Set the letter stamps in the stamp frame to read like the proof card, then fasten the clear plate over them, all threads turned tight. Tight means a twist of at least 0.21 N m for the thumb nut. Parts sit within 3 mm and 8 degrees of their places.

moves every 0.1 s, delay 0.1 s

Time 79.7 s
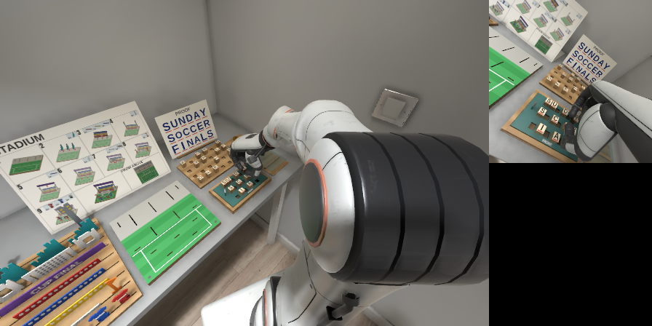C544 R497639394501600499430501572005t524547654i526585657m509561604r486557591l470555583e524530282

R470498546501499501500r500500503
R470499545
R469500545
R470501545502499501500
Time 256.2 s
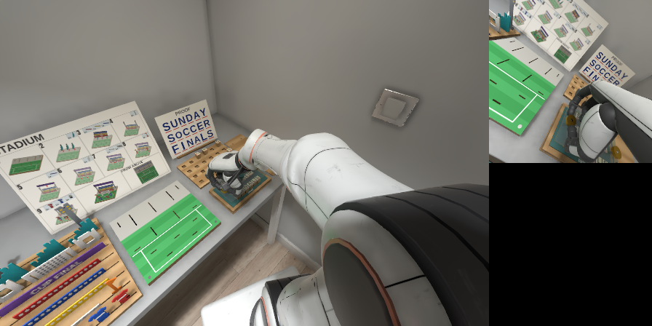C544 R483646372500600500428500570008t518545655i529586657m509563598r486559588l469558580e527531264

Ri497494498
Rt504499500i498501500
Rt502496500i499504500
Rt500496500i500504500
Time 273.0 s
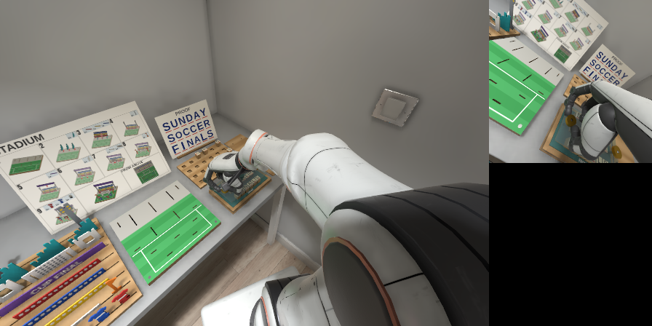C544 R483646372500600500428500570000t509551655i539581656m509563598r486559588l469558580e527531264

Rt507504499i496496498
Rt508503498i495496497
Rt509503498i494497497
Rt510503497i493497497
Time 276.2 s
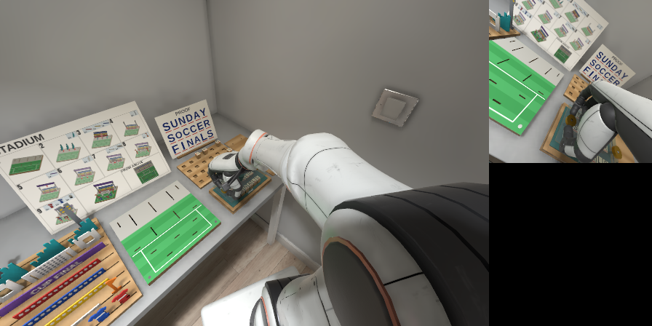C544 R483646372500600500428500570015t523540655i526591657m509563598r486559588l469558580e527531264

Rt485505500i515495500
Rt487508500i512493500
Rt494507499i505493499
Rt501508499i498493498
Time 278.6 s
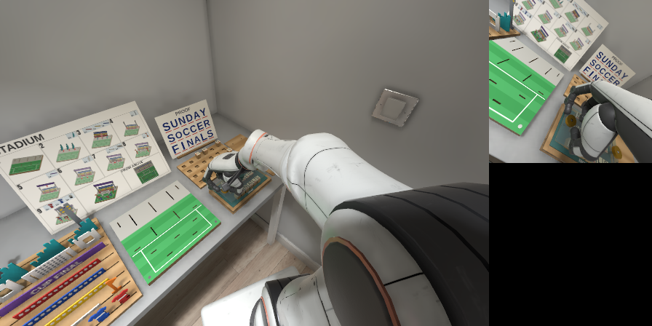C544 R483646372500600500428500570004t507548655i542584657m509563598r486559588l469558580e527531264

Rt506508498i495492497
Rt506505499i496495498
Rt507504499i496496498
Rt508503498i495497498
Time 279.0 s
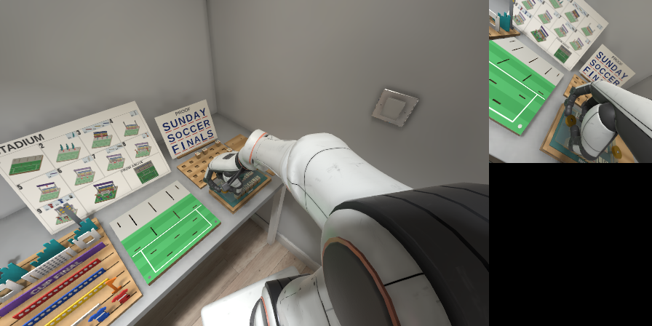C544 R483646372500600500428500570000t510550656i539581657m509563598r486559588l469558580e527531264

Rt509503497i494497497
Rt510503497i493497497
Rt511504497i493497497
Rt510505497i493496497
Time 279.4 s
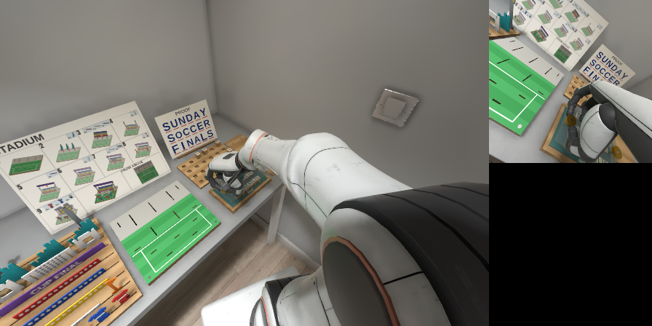C544 R483646372500600500428500570007t516546655i532586657m509563598r486559588l469558580e527531264

Rt510506497i495495497
hold
Rt503499500i498501500
Rt501496500i499504500
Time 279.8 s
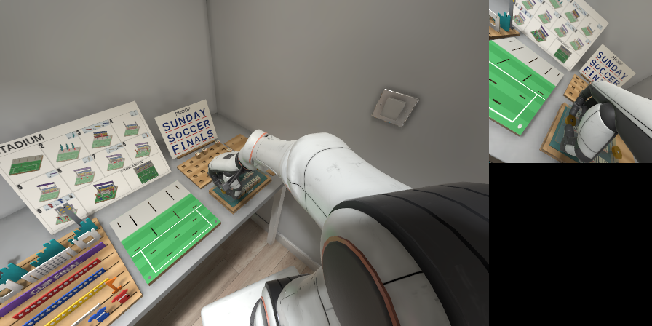C544 R483646372500600500428500570010t524544655i525587657m509563598r486559588l469558580e527531264

Rt500496500i501504500
Rt495498500i506502500
Rt488502500i512498500
Rt484506500i514494500
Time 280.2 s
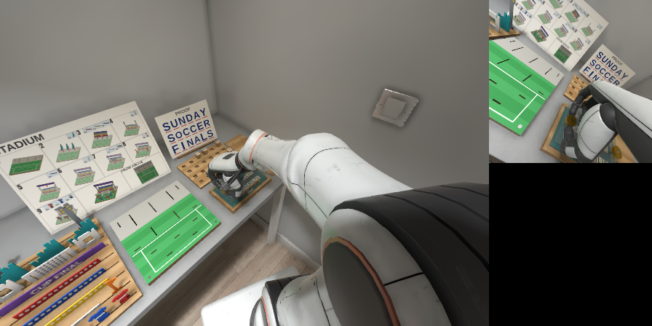C544 R483646372500600500428500570014t518541655i532591657m509563598r486559588l469558580e527531264

Rt488508500i510493500
Rt495507499i503494499
Rt503508499i498493498
Rt506508498i495492497
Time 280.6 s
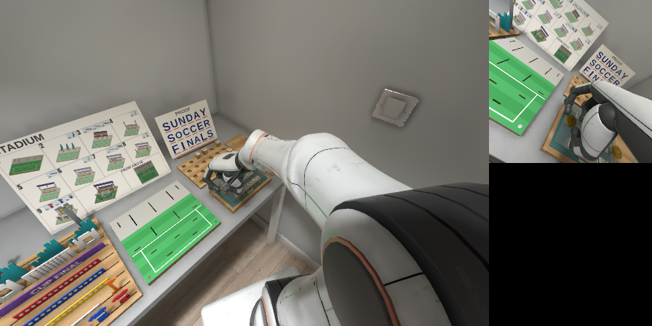C544 R483646372500600500428500570001t508550655i541582656m509563598r486559588l469558580e527531264

Rt507505499
Ri496496498
Rt507503499i495496498
Rt508503498i494497498
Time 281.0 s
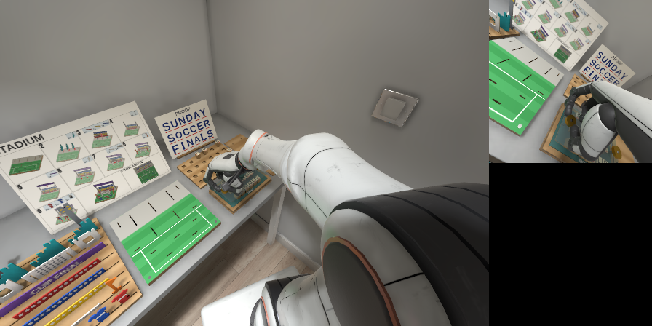C544 R483646372500600500428500570001t510550655i538582656m509563598r486559588l469558580e527531264

Rt510503498i494497498
Rt511503497i494497497
Rt511504497i493496497
Rt510506497i494495497
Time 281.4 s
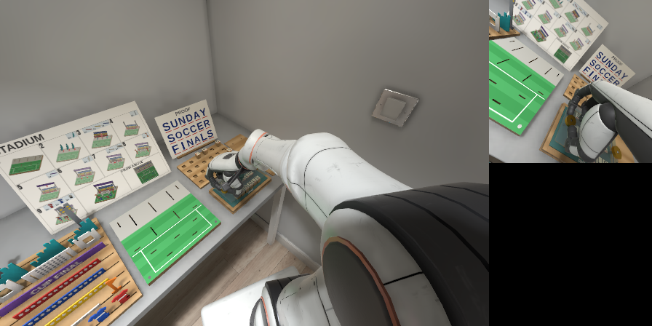C544 R483646372500600500428500570008t518545655i530586657m509563598r486559588l469558580e527531264

Rt508507497i495495497
Rt504500500i497501500
Rt502497500i499503500
Rt501496500i500504500
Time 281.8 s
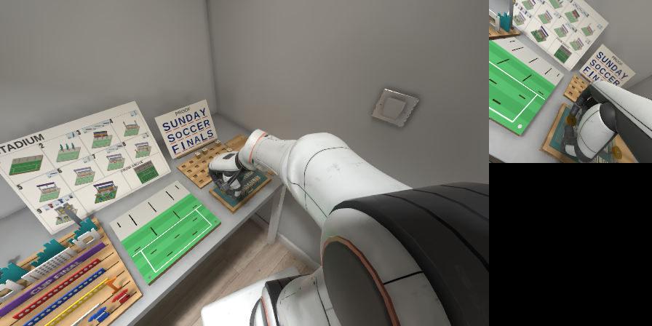C544 R483646372500600500428500570012t524543655i525589657m509563598r486559588l469558580e527531264

Rt497497499i504503499
Rt490500500i509500500
Rt485505500i514496500
Rt486508500i513493500
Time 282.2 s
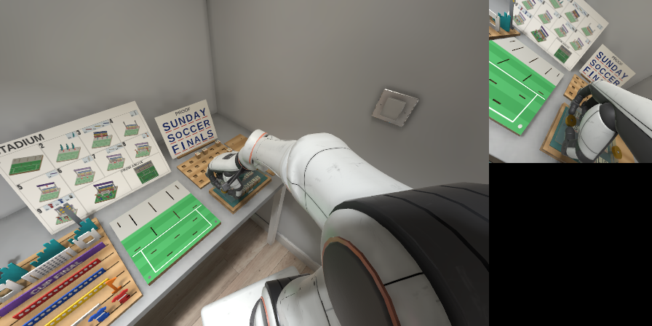C544 R483646372500600500428500570015t517541655i532591656m509563598r486559588l469558580e527531264

Rt493508500i507493500
Rt500507499i500493499
Rt505508499i495492498
Rt506507498i495493497
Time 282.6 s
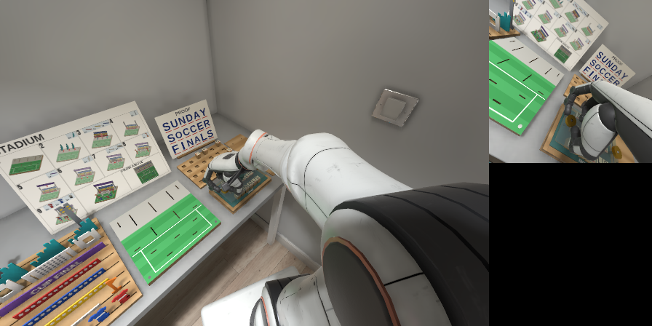C544 R483646372500600500428500570001t508550655i541582656m509563598r486559588l469558580e527531264

Rt506505499i496495498
Rt507504499i496496498
Rt508503498i495497497
Rt510503498i494497498
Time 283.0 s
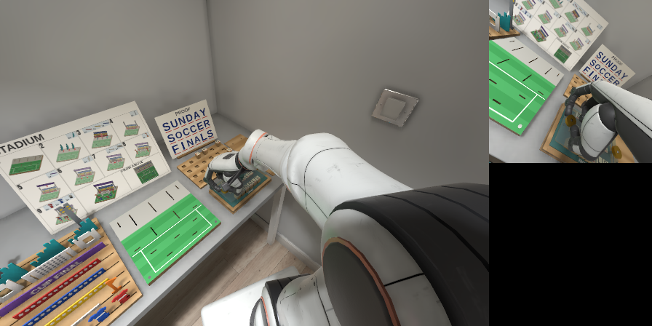C544 R483646372500600500428500570002t511549656i538582657m509563598r486559588l469558580e527531264

Rt510503497i493497497
Rt511504497i493496497
Rt511505497i494496497
Rt509506497i495495497
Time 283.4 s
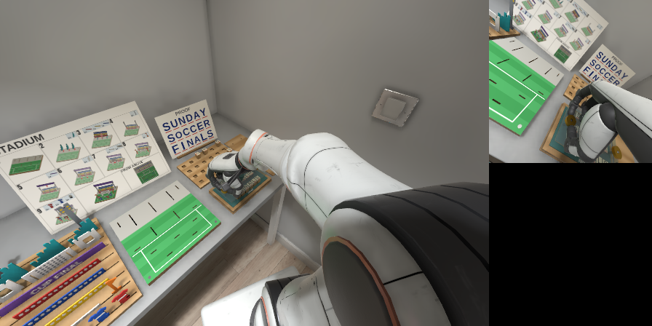C544 R483646372500600500428500570009t520545655i529586657m509563598r486559588l469558580e527531264

Rt507507497
Rt503498500i498502500
Rt501496500i499505500
Rt499496500i502504500
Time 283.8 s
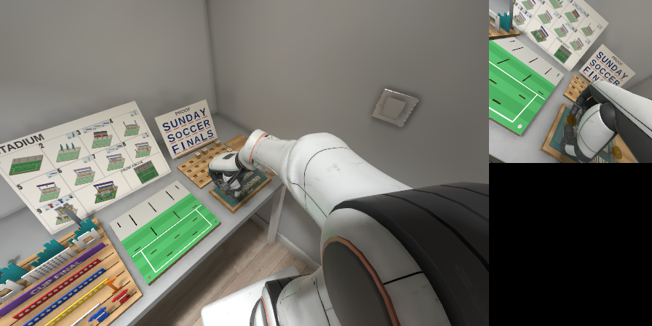C544 R483646372500600500428500570013t524542655i525589657m509563598r486559588l469558580e527531264

Rt493499500i507501500
Rt487503500i513497500
Rt485507500i514494500
Rt489507499i509493499
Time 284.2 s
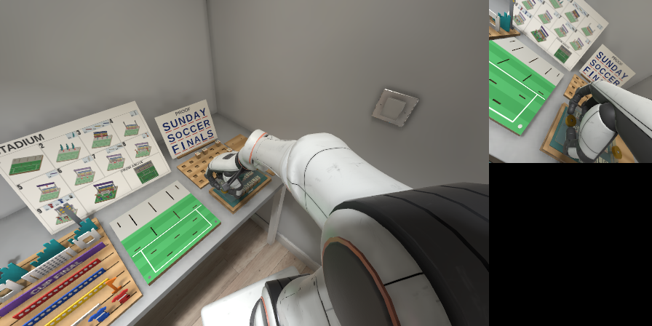C544 R483646372500600500428500570012t514542655i536589657m509563598r486559588l469558580e527531264

Rt497507499i502493499
Rt504508499i497492498
Rt506508499i495492498
Rt506505499i496495498
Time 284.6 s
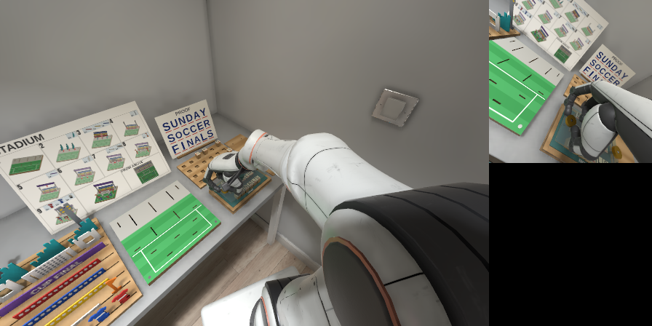C544 R483646372500600500428500570000t509551655i540581656m509563598r486559588l469558580e527531264

Rt506504499i495496498
Rt507503498
Rt508503498i494497497
Rt510503498i494497497
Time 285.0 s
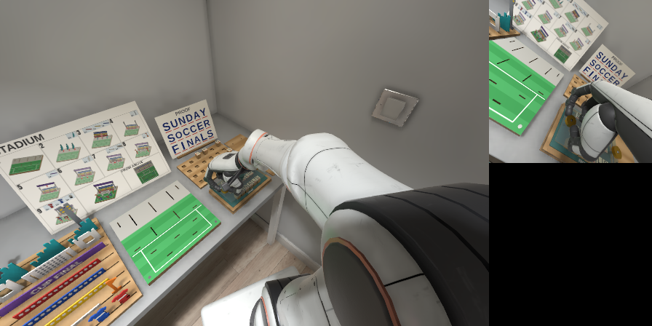C544 R483646372500600500428500570003t511549655i537583657m509563598r486559588l469558580e527531264

Rt511504498i493497497
Rt511505497i493496497
Rt510506497i494495497
Rt509507497
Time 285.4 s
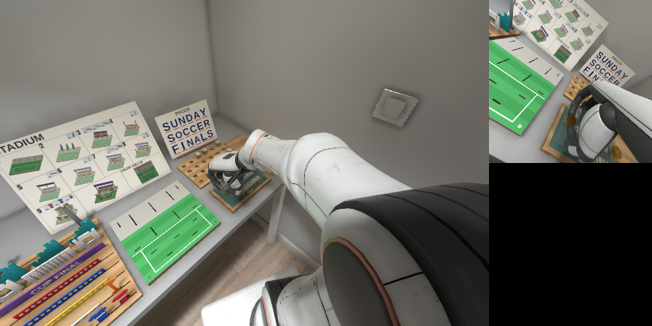C544 R483646372500600500428500570009t520544656i527587657m509563598r486559588l469558580e526531264

Rt504500500i498501500
R500500499t502497500i499504500
Rt501497499i500504499
Rt496498499i505502499
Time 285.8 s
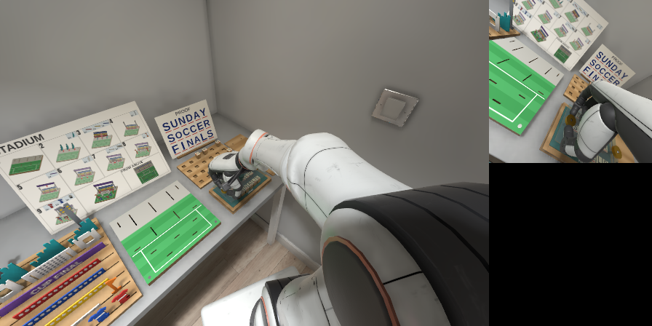C544 R483646372500600500428500570014t524541655i525591656m509563598r486559588l469558580e526531264

Rt489501500i511498500
Rt485505500i514495500
Rt487507500i512493500
Rt494507500i505494500
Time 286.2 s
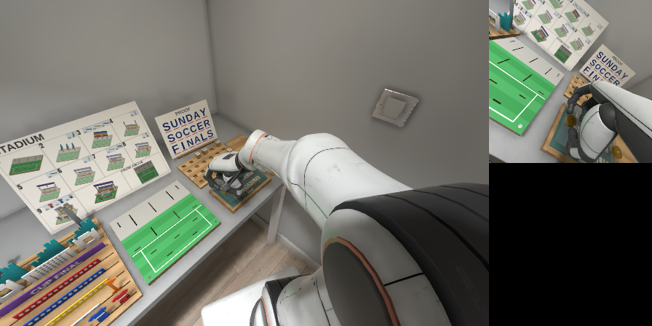C544 R483646372500600500428500570008t509545655i540586656m509563598r486559588l469558580e527531264

Rt502508499i499493499
Rt506509498i495492498
Rt507506499i495494498
R500500500
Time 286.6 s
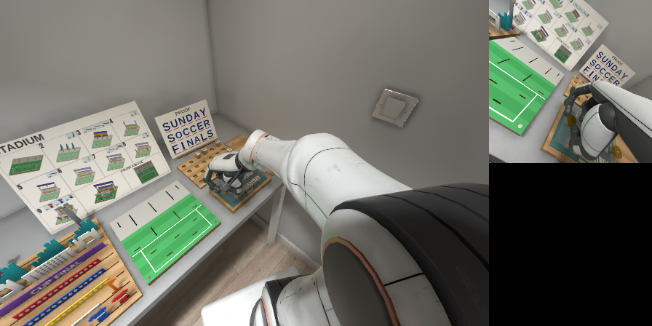C544 R483646372500600500428500570000t509551655i540581656m509563598r486559588l469558580e527531264

Rt507504498i496496497
Rt508503498i495496498
Rt510503498i494497498
Rt511503497i493497497
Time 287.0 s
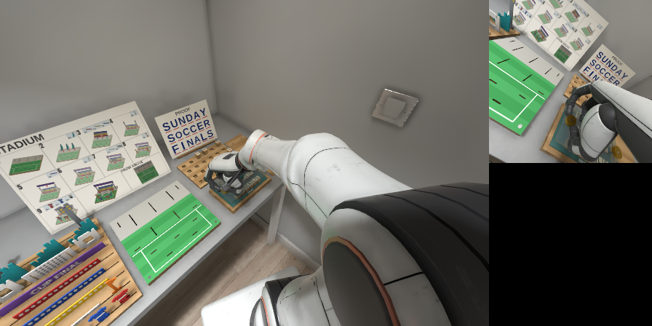C544 R483646372500600500428500570003t511548655i537583657m509563598r486559588l469558580e527531264

Rt511504497i493496497
Rt510506497i493495497
Rt509507497
Rt505500500i497500500
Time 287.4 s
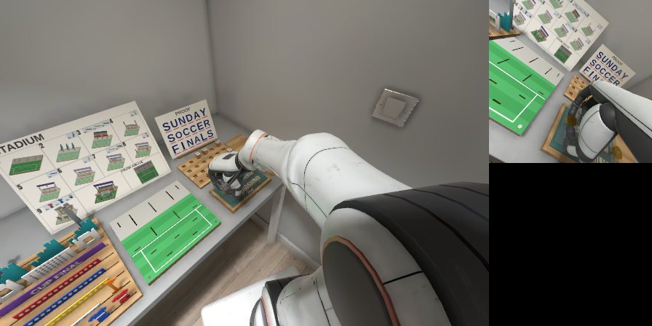C544 R483646372500600500428500570009t521544655i527587657m509563598r486559588l469558580e527531265

Rt503498500i499503500
Rt501496500i500504500
Rt498497499i503503499
Rt491500500i508501500
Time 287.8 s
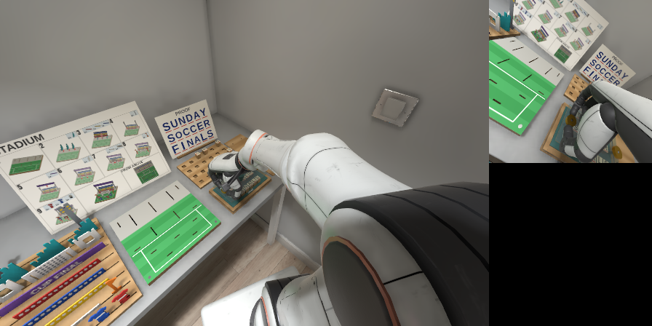C544 R483646372500600500428500570015t524541655i526591656m509563598r486559588l469558580e527531264

Rt486504500i513497500
Rt485507500i513493500
Rt491507500i507493500
Rt499507499i501493499
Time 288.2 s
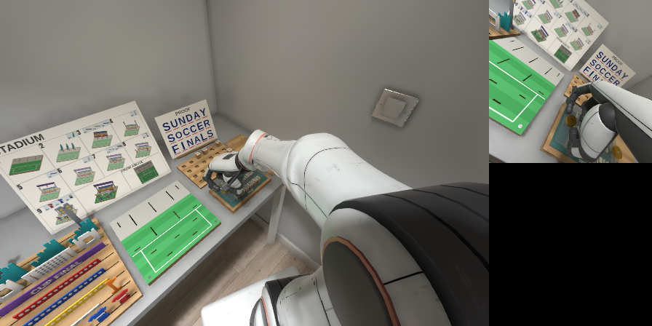C544 R483646372500600500428500570005t507547655i541585656m509563598r486559588l469558580e527531264

Rt504508499i496492498
Rt506508498i495492497
Rt506505499i496495498
Rt507504499i496496498
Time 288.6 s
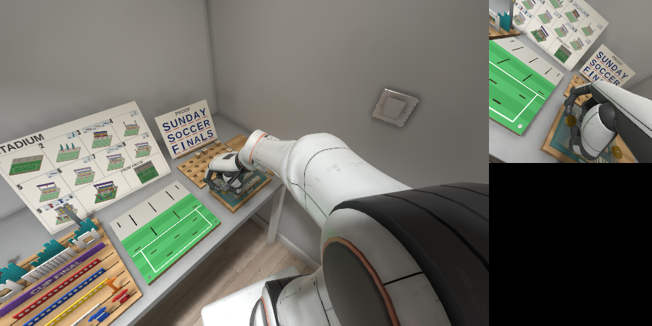C544 R483646372500600500428500570000t509551655i539581656m509563598r486559588l469558580e527531264

Rt508503499i495497498
Rt509503498i494497497
Rt510503497i493497497
Rt511504497i493497497
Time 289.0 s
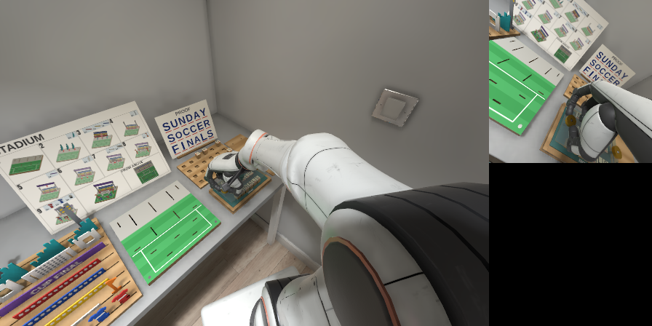C544 R483646372500600500428500570005t514547655i534585657m509563598r486559588l469558580e527531265

Rt511505497i494496497
Rt510506497i495495497
hold
Rt503499500i498501500
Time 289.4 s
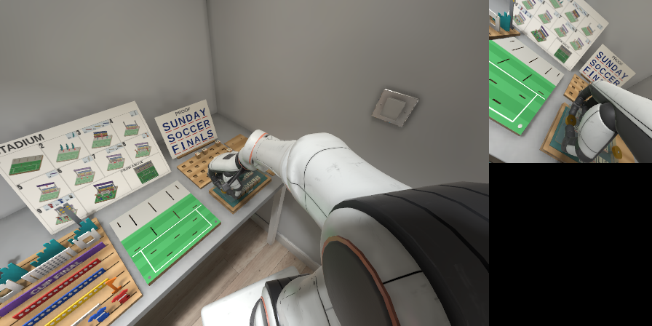C544 R483646372500600500428500570009t523544655i526587656m509563598r486559588l469558580e526531265

Rt501496500i499504500
Rt500496500i501504500
Rt495498500i506502500
Rt488502500i512498500
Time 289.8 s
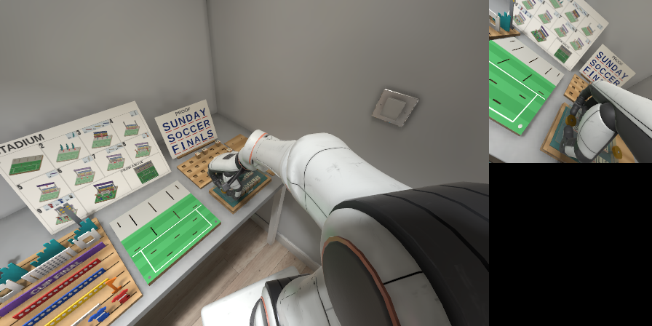C544 R483646372500600500428500570015t524541655i526591657m509563598r486559588l469558580e527531264

Rt484506500i514494500
Rt488508500i510493500
Rt495507499i503493499
Rt503508499i498493498
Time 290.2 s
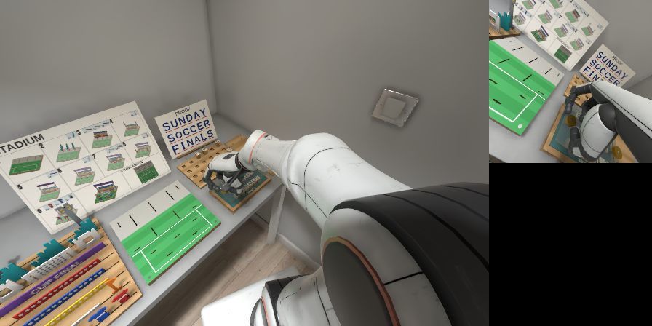C544 R483646372500600500428500570004t507548655i541584656m509563598r486559588l469558580e527531264

Rt506508498i495492497
Rt507505499
Ri496496498
Rt507503499i495496498
